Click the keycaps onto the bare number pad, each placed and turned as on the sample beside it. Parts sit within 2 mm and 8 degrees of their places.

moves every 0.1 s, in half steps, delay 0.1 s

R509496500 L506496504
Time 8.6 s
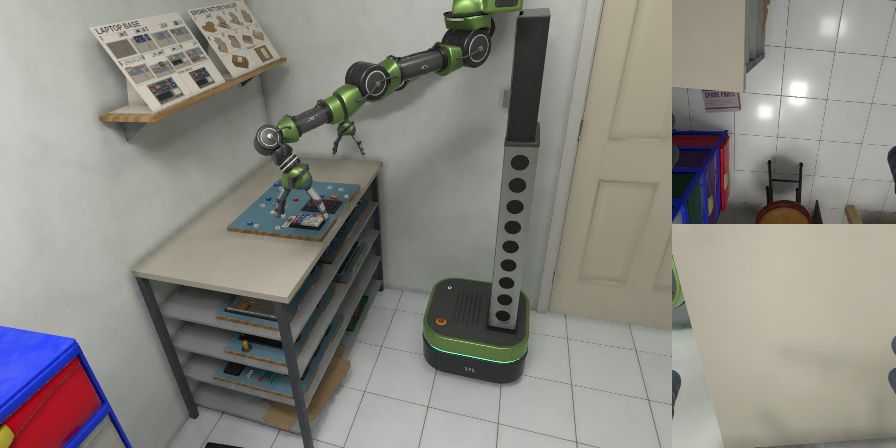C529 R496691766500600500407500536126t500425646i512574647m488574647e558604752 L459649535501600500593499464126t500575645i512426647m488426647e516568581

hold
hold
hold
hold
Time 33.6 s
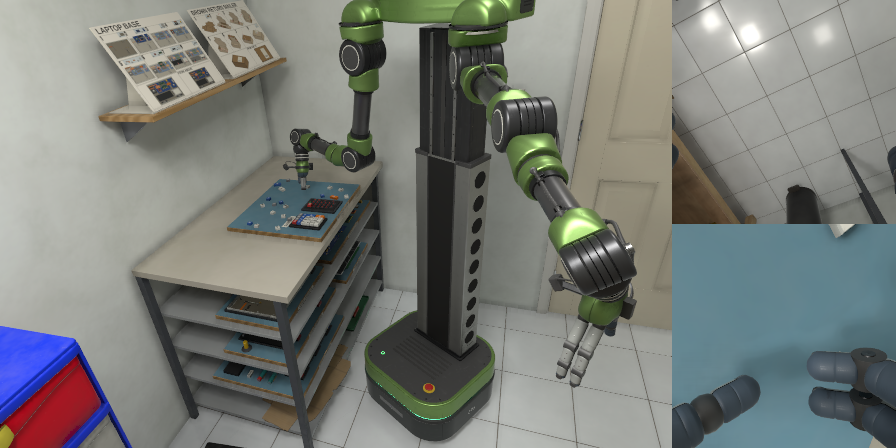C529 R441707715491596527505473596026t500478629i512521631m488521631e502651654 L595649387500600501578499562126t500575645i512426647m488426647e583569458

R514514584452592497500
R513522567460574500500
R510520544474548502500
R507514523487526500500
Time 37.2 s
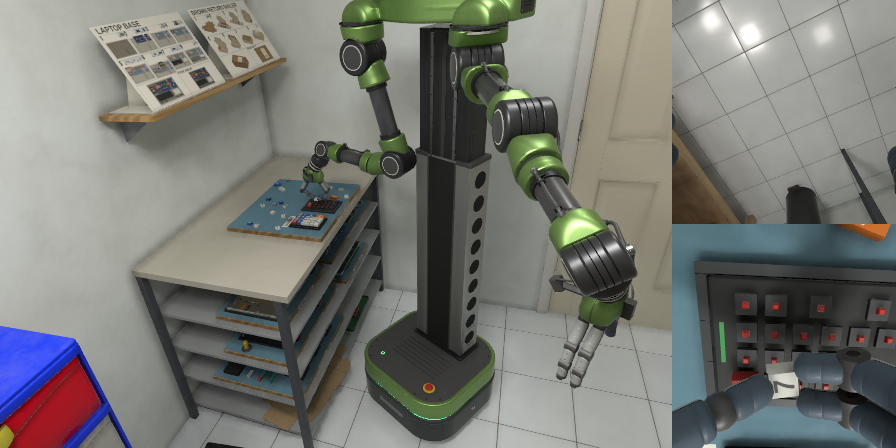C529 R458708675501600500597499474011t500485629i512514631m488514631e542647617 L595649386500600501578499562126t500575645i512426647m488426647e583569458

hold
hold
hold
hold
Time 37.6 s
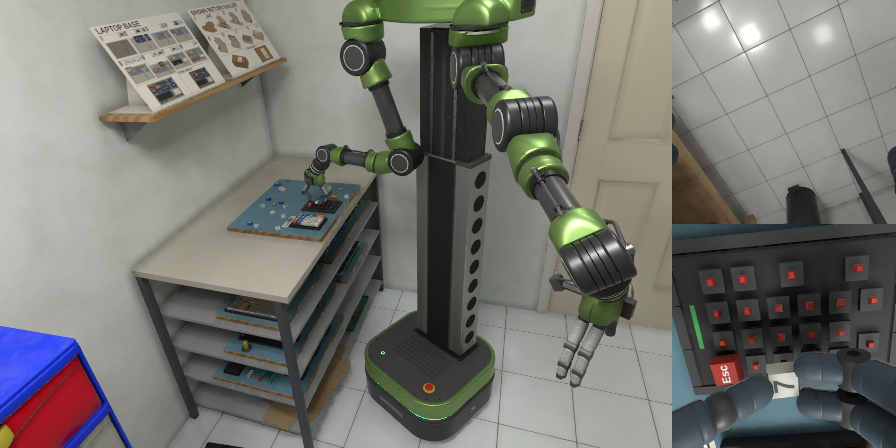C529 R459709671500600500594500465011t500485629i512514631m488514631e546646617 L595648386500600501578499562126t500575645i512426647m488426647e583569458

hold
hold
R501506502500502500500
R501514502500504500500
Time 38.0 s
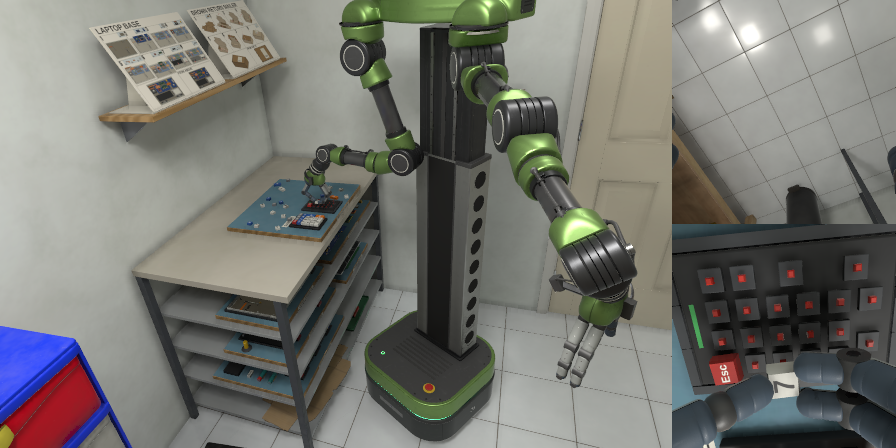C529 R459709671500600500594500465011t500485629i512514631m488514631e546646617 L595649386500600501578499562126t500575645i512426647m488426647e583569458

R500520500
R501524502500504500500
R501518502
Rt500502499
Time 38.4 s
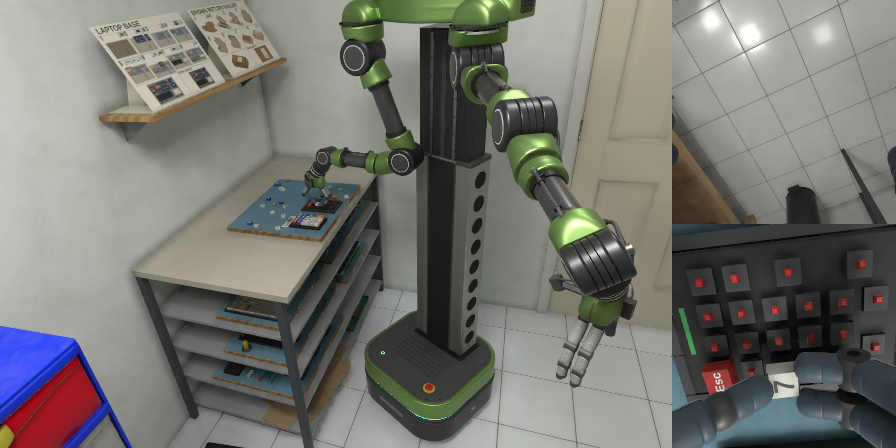C529 R459712670500600500593500463011t500485629i512514631m488514631e547646617 L595649386500600501578499562126t500575645i512426647m488426647e583569458

R501506502t500501500i500499500m500499500
Rt500499500i500501500m500501500
Rt500498500i500502500m500502500
Rt500496500i500504500m500504500
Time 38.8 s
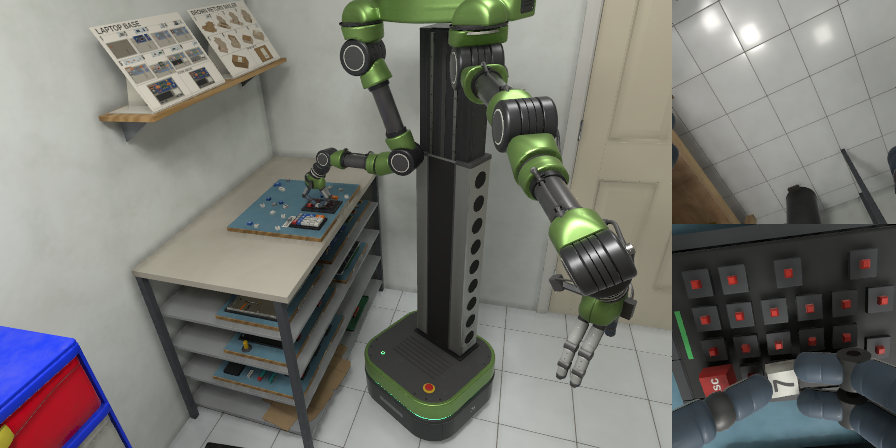C529 R459713670500600501593500463013t500485629i512514631m488514631e547646617 L595649386500600501578499562126t500575645i512426647m488426647e583569458

Rt500495500i500505500m500505500
Rt500495500i500505500m500506500
Ri500504500
Rt500498500
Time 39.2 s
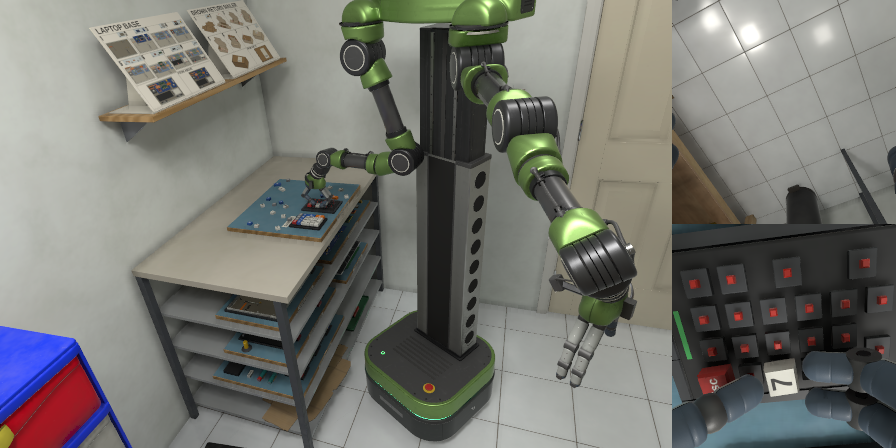C529 R459713670500600501593500463023t500479629i512519631m488520631e547646617 L595649386500600501578499562126t500575645i512426647m488426647e583569458

hold
R500498504497500499500
R502488504497500495500m500500499
R506476504494500487500
R517476498493500481500
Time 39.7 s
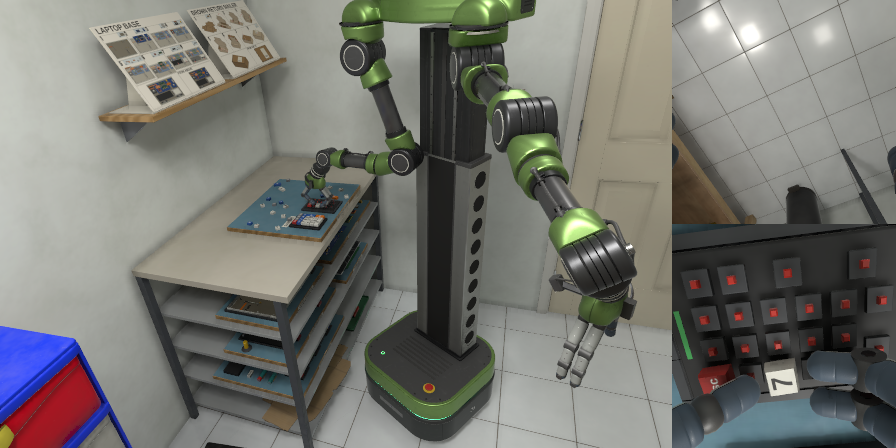C529 R459712670500600500593500463026t500478629i512521631m488521631e546646617 L595649386500600501578499562126t500575645i512426647m488426647e583569458

R528484493491500478500
R525496492493500481500
R516506497
R506516499
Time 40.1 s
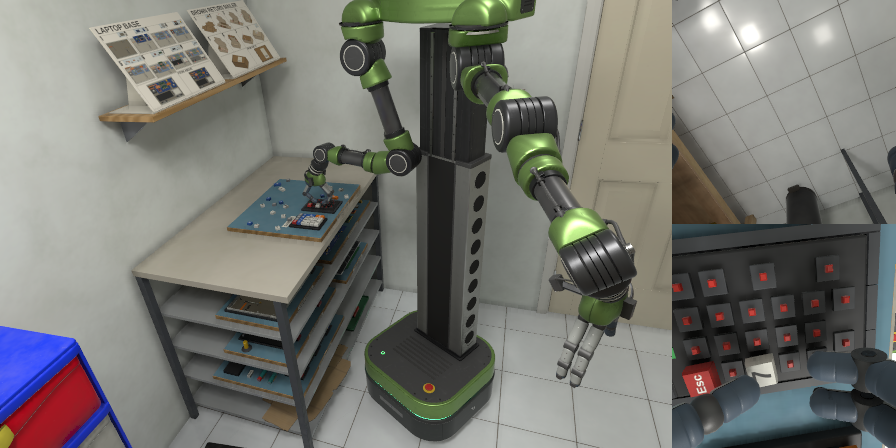C529 R463709669511599496592489463026t500478629i512521631m488521630e545647619 L595649386500600501578499562126t500575645i512426647m488426647e583569458

R504526503
R501532502
R504536503
Rt500497503
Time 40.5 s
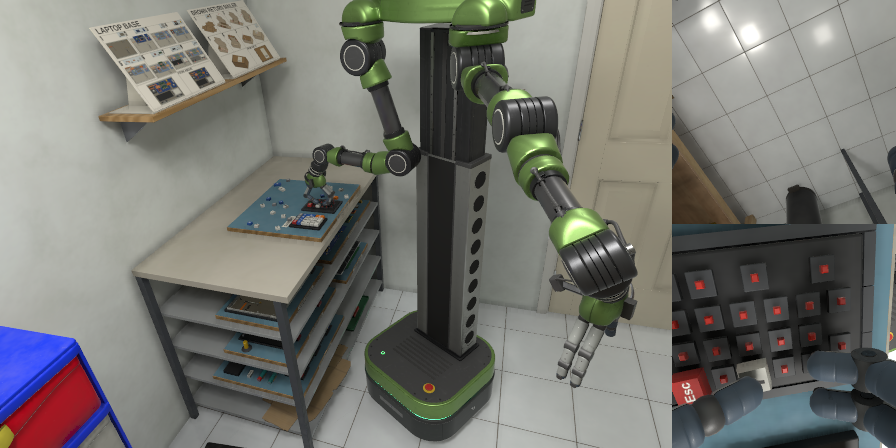C529 R463711669512599496592487463024t500481627i512521631m488521630e544647619 L595649386500600501578499562126t500575645i512426647m488426647e583569458

R507526501t500495506
R509506500t500493507
R509488500t500491508
R505478502t500490509
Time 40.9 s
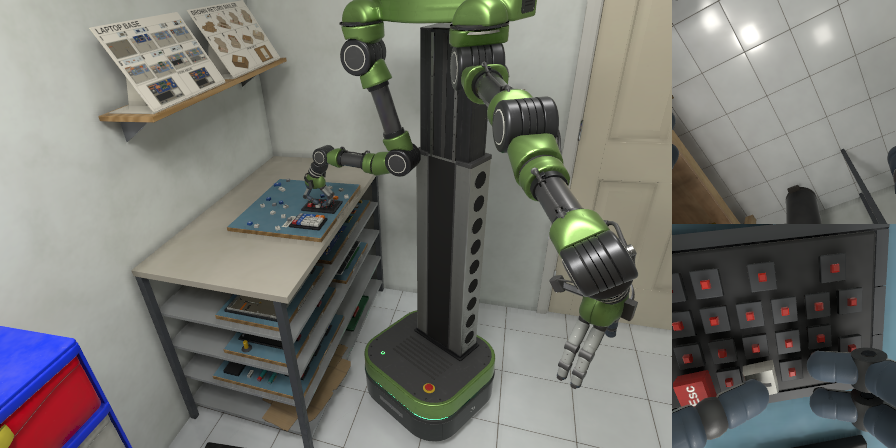C529 R462712669511599496592488463021t500483625i512521631m488521630e544647619 L595649386500600501578499563126t500575645i512426647m488426647e583569458

R493476508t500491507
R469482519498500501500
R445488534499498503500t500499500
R417494549501498506500t500504497
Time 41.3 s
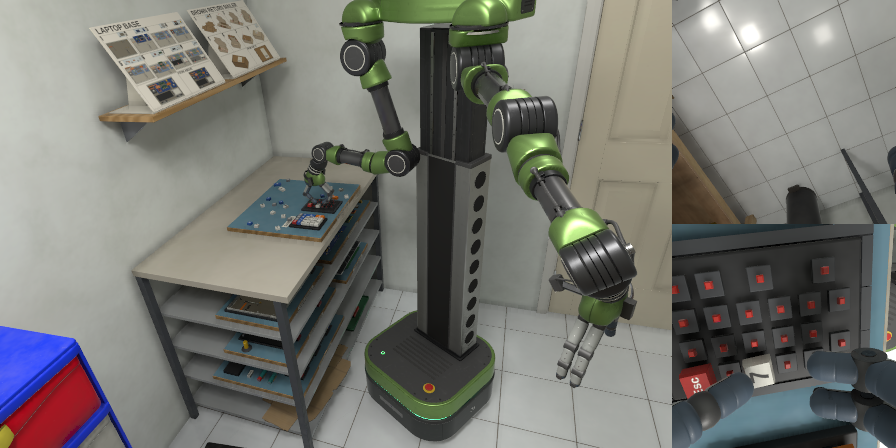C529 R462709670512599495592487463031t500473633i512521631m488521630e543648620 L595649386500600501578499562126t500575645i512426647m488426647e583569458

R397498562503498505500t500505496
R380500570504498507500
R375500572504498507500
R373498573503498510500
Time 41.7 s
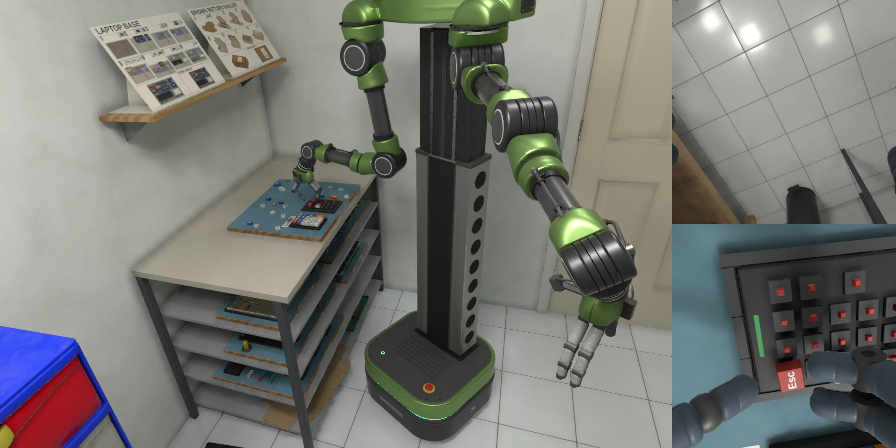C529 R445708680509599497593490464027t500477630i512521631m488521630e526652631 L595649386500600501578499562126t500575645i512426647m488426647e583569458

R373498573503498510500
R374498575503498510500
R374498575504498507500
R374498575504498507500
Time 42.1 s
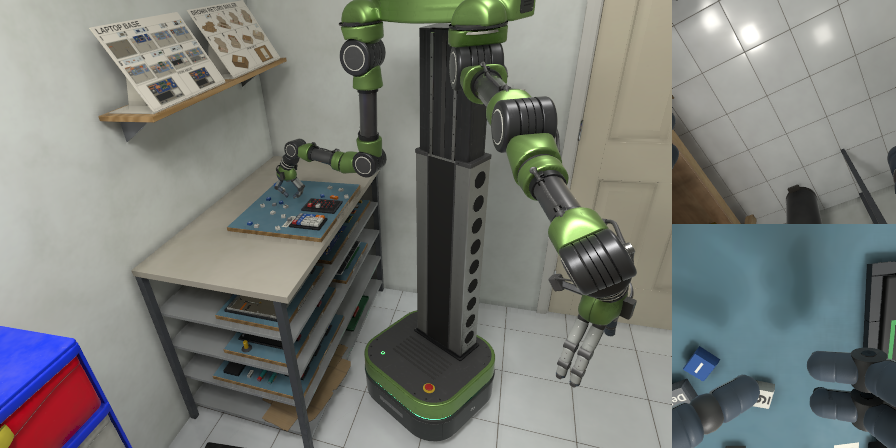C529 R424708691505600498594495465026t500478630i512521631m488521630e509653642 L595649386500600501578499562126t500575645i512426647m488426647e583569458

R375500572504496507500
R391510564502498508500
R412520552502498508500
R443520534
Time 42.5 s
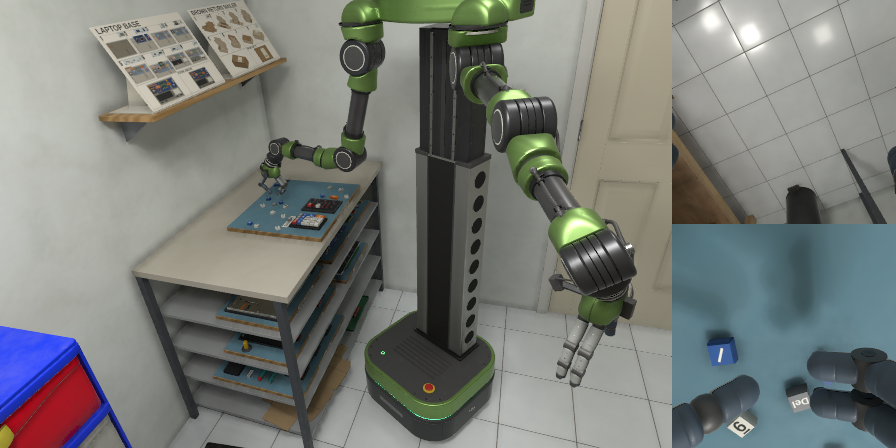C529 R405709702502600499594498466026t500478630i512521631m488521630e493649652 L595648387500600501578499562126t500575645i512426647m488426647e583569458

hold
hold
hold
hold
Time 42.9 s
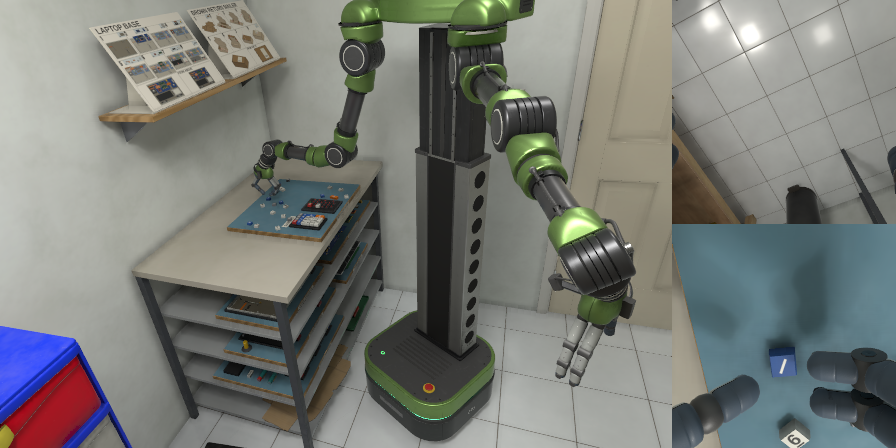C529 R400711705500600500594500467026t500478630i512521631m488521630e490648654 L595648387500600501578499562126t500575645i512426647m488426647e583569458

hold
hold
hold
R501512502
R501524502
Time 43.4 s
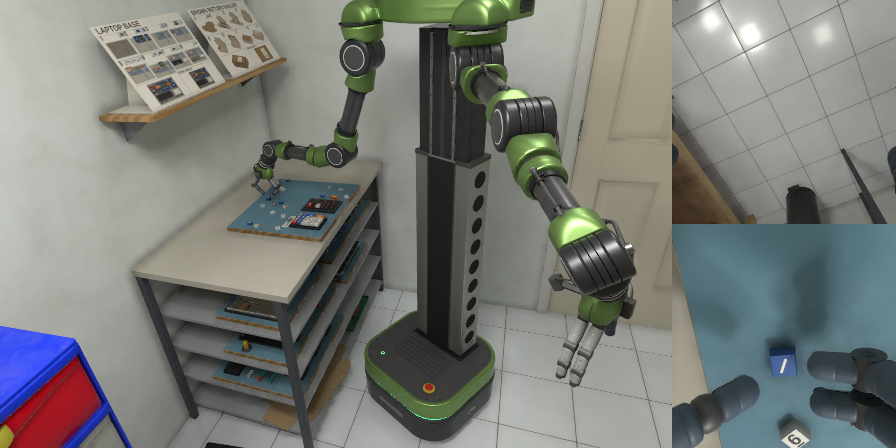C529 R400711705500600500594500467026t500478630i512521631m488521630e490648654 L595648387500600501578499562126t500575645i512426647m488426647e583569458

R501532502
R501530502500498500500t500504500i500496500m500496500
R501524502t500505500i500495500m500495500
R501516502t500505500i500495500
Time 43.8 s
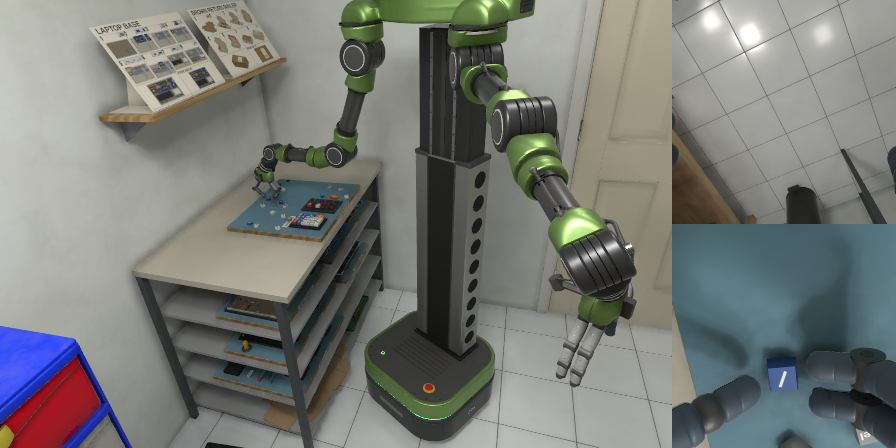C529 R400716705500600500594500467023t500480630i512520631m488520630e489648654 L595649387500600501578499562126t500575645i512426647m488426647e583569458

R501508502500500500500t500505500i500495500m500495500
Rt500505500i500495500m500495500
Rt500501500i500499500m500500501
R501496502t500502499i500499499m500499500
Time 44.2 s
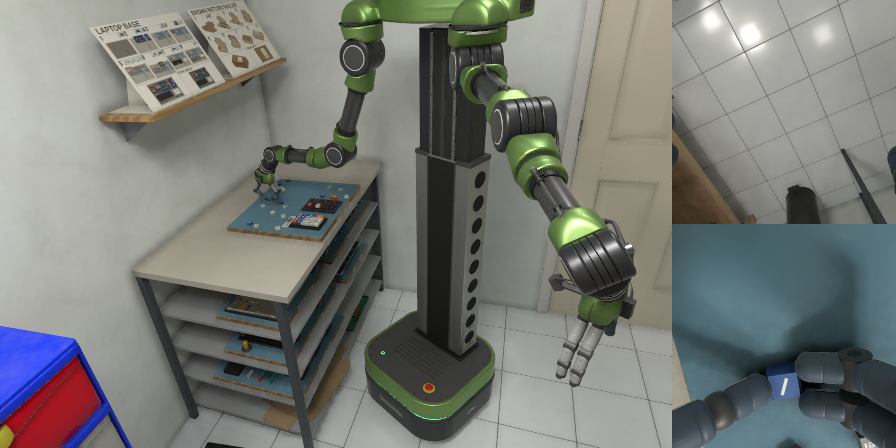C529 R400717705500600500594500467013t500485630i512514631m488515631e489648654 L595648387500600501578499562126t500575645i512426647m488426647e583569458

R501492502t500503498i500498499m500499499
R501484502t500504498i500497499m500497499
R506468499500496500500i500497499
R513452496500490500500
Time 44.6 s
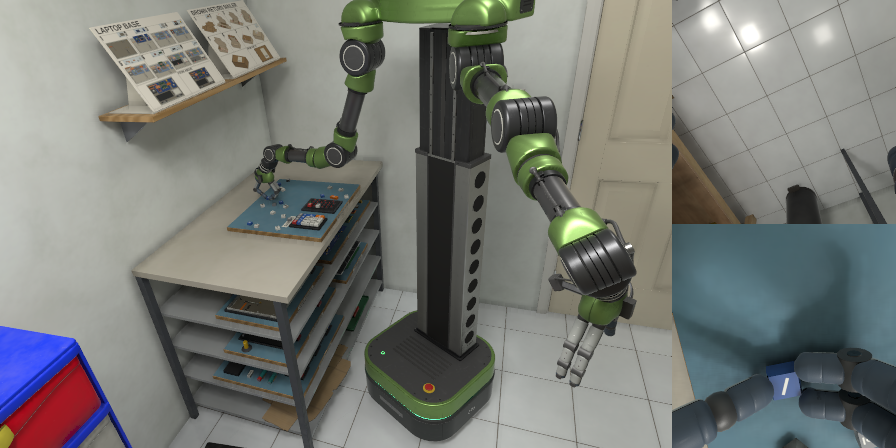C529 R400715705500600500595500467012t500486629i512514631m488515631e489648654 L595648387500600501578499562126t500575645i512426647m488426647e583569458

R535450485500474500500
R558460474500454500500m500497498
R589476459499432498500
R612488447499412498500
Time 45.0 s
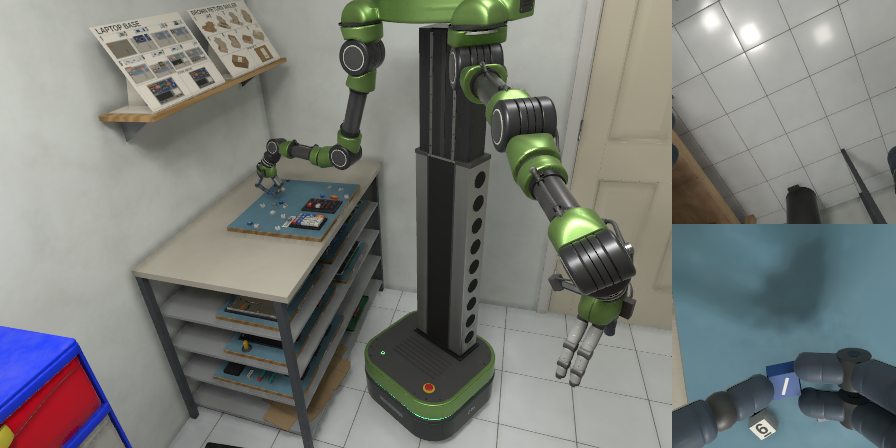C529 R408708701500600500599500487012t500486629i512514631m488515631e497650651 L595648387500600501578499562126t500575645i512426647m488426647e583569458

R627496440500400500500
R632498438498394501500
R633500435498392501500
R635500434497392499500
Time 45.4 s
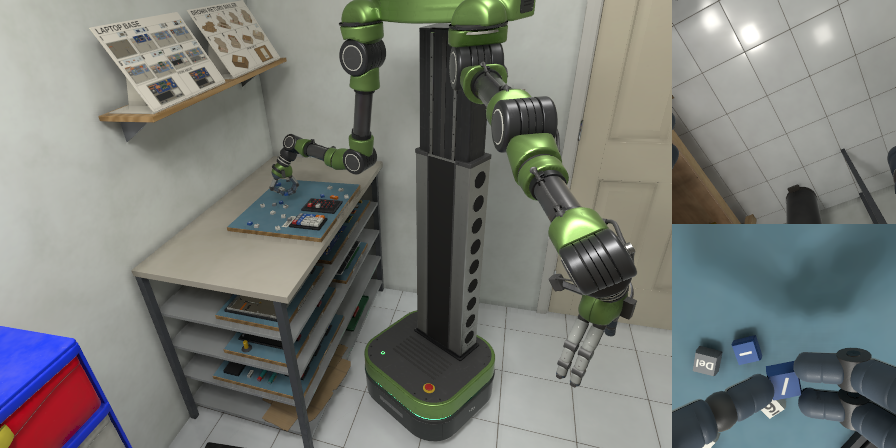C529 R425707693500600501594500534012t500486629i512514631m488515631e507653645 L595649387500600501578499562126t500575645i512426647m488426647e583569458

R635502434497392499500
R632502438497396499500
R616506446497408499500
R596510455499424498500
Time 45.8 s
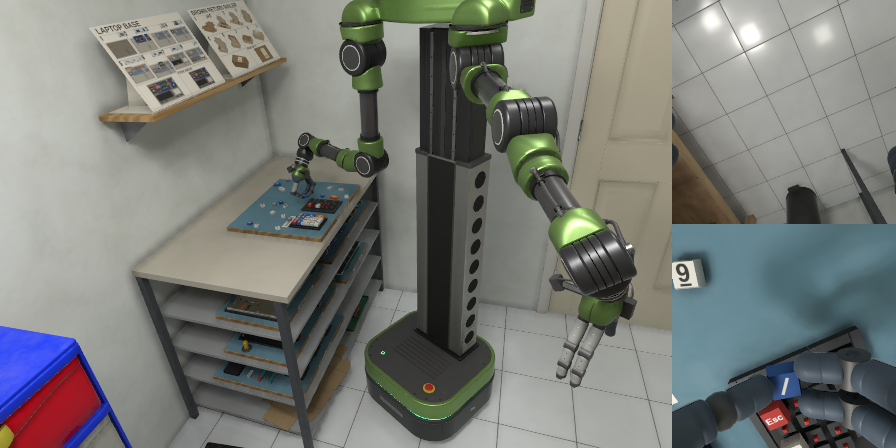C529 R446707682499600501560500580012t500486629i512514631m488515631e517653636 L595649386500600501578499562126t500575645i512426647m488426647e583569458

R562512472499450498500
R533508486
hold
hold
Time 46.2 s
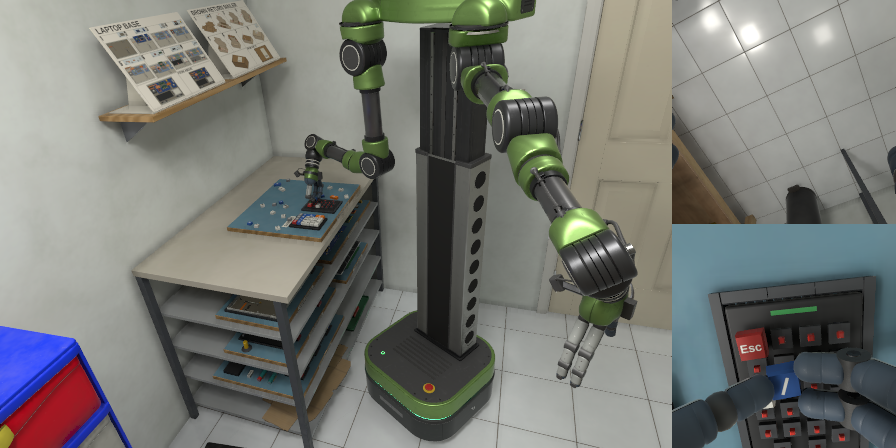C529 R456709677499600501536500593012t500486629i512514631m488515631e522653631 L595649386500600501578499562126t500575645i512426647m488426647e583569458

hold
R501500502499500498500
R501502502499502498500
R502506504499510498500
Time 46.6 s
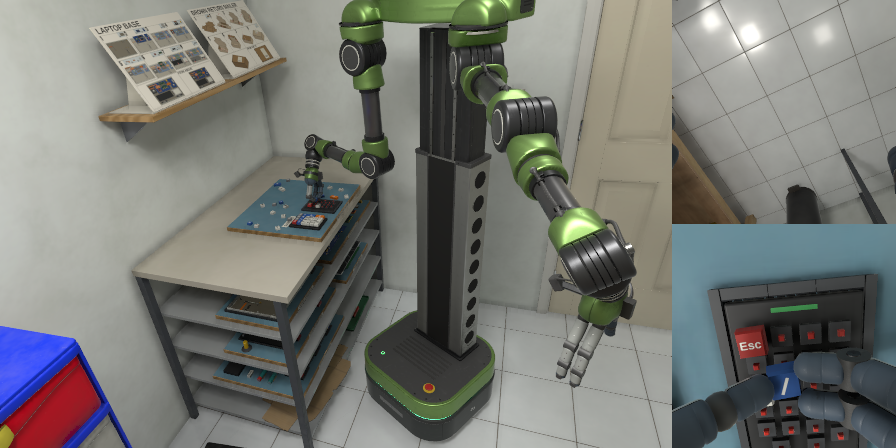C529 R456709677500600500535500594012t500486629i512514631m488515631e522653631 L595649386500600501578499562126t500575645i512426647m488426647e583569458

R504514503500518500500
R504520503500516500500
R501524502
R501518502
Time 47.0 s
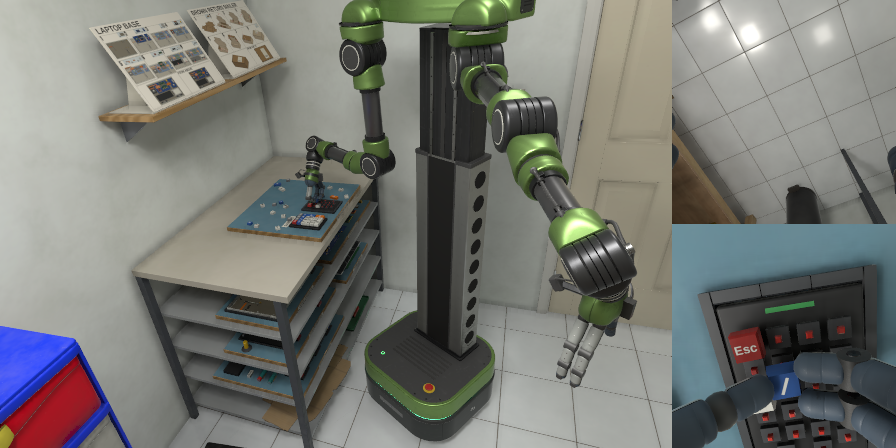C529 R457711677500600500542500591012t500486629i512514631m488515631e522653630 L595649386500600501578499562126t500575645i512426647m488426647e583569458

R499512503t500501500m500498499
Ri500499500m500499500
Rt500499500i500501500m500501500
Rt500498500i500503500m500502500
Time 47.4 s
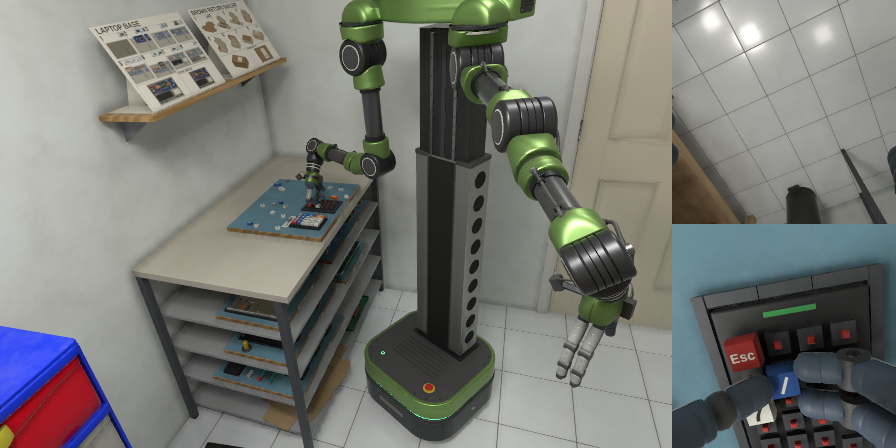C529 R456713677500600500543500590012t500485630i512514631m488515631e522653630 L595649386500600501578499562126t500575645i512426647m488426647e583569458

Rt500496500i500504500m500504500
Rt500496500i500505500m500505500
Rt500495500i500505500
Rt500496500m500503500
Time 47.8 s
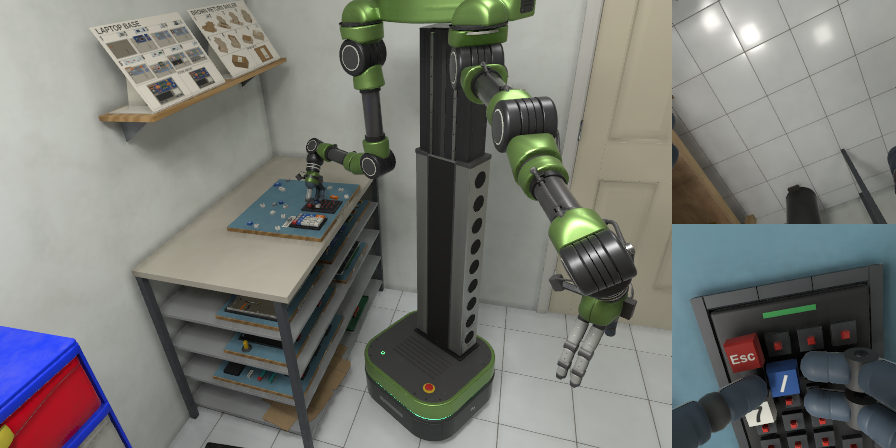C529 R456713677500600500543500590020t500481630i512519631m488519631e522653630 L595649386500600501578499562126t500575645i512426647m488426647e583569458

hold
hold
R502498504
R501488506505500497500
R503478510511500495500
